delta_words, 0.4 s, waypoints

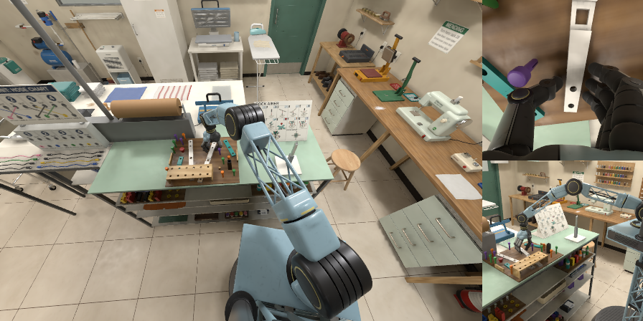R -196 919 778, 1 100 -1, -98 1 18, 40, tips 0 -11 175, 30 52 178, 0 53 178, -30 52 178. Base. Camera 1847, 0 81 59, 100 0 0

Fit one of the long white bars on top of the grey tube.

R right 1 down 2 tipaway 0 close 4t500506497i500501499m500495500r500501500 B500500500
